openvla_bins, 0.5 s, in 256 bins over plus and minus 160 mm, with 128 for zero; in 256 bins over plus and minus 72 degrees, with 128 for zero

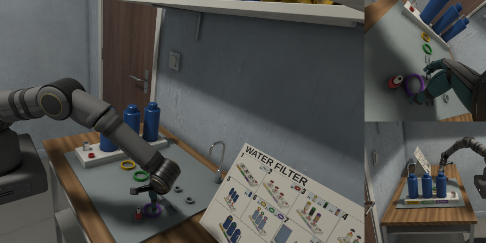R -94 262 794, -12 91 39, -15 -40 90, 70, tips 13 -2 105, 20 80 105, 6 80 105. Base. Camera 608, 12 -91 -39

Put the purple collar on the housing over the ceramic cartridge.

125 138 134 128 128 129 221 128 128 128 128 128 128 128 128 128 128 128 128
